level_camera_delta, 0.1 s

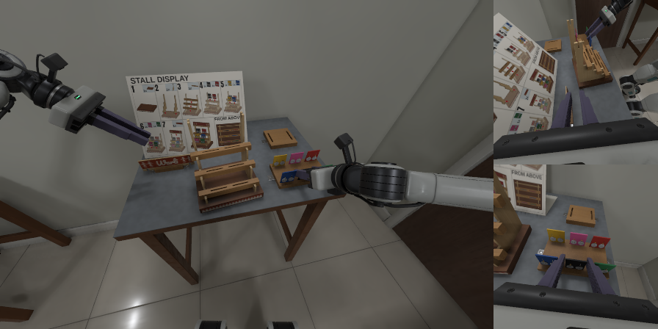R 198 397 377, -16 66 73, 98 0 21, 53. L -297 274 395, 69 70 15, 21 0 -98, 20. Base. Head 1 44. Camera 1246, 0 69 72, 100 0 0

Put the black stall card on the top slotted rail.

R500500500500500500483 L500500500
